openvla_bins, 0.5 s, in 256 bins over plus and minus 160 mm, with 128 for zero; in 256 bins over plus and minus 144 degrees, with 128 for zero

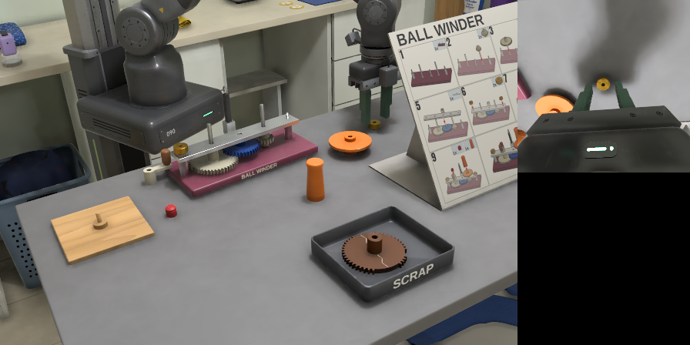R 246 -122 1238, 7 87 48, 85 -30 43, 42. Camera 543, -7 -87 -48

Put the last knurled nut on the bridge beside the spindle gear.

127 135 133 128 128 127 98
